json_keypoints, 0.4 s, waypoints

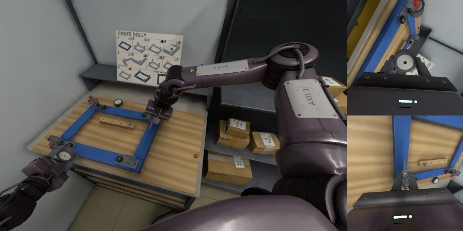R 551 -72 156, 28 31 -91, 38 83 40, 16. L 489 295 162, 89 -20 -41, 45 23 86, 58. Base. Camera 129 -26 642, 64 -23 -74, -34 -94 0
{"right": {"points": [517.0, -108.9, 265.1, 544.0, -87.2, 148.7, 557.9, -56.9, 163.3]}, "left": {"points": [382.6, 318.6, 212.0, 506.9, 303.7, 196.1, 471.5, 285.9, 128.6]}, "base": [0.0, 0.0, 0.000]}

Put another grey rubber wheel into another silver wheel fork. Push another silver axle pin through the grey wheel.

{"right": {"points": [539.0, -96.8, 237.3, 522.7, -40.8, 132.0, 531.4, -25.1, 140.8]}, "left": {"points": [353.7, 241.3, 188.3, 476.1, 219.9, 176.1, 444.9, 177.1, 132.4]}, "base": [0.1, 0.2, 0.000]}
